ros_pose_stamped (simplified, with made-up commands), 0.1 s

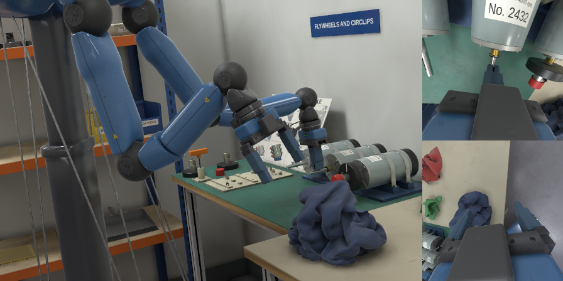R 506 -306 260, 43 -9 -90, -65 -72 -24, 94. L 577 340 98, 10 -4 -99, 57 -81 9, 3. Camera 595 -1547 562, -19 97 -18, 98 17 -11
right_pose: {position: {x: 0.5058, y: -0.3064, z: 0.2597}, orientation: {x: -0.901, y: 0.371, z: -0.222, w: 0.041}}
right_gripper: {position: 0.0940}
left_pose: {position: {x: 0.5770, y: 0.3400, z: 0.0981}, orientation: {x: 0.951, y: 0.303, z: 0.042, w: 0.034}}
left_gripper: {position: 0.0028}

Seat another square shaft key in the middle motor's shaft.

right_pose: {position: {x: 0.5061, y: -0.3060, z: 0.2597}, orientation: {x: -0.901, y: 0.371, z: -0.222, w: 0.040}}
left_pose: {position: {x: 0.5760, y: 0.3418, z: 0.0968}, orientation: {x: 0.951, y: 0.303, z: 0.041, w: 0.033}}
left_gripper: {position: 0.0000}
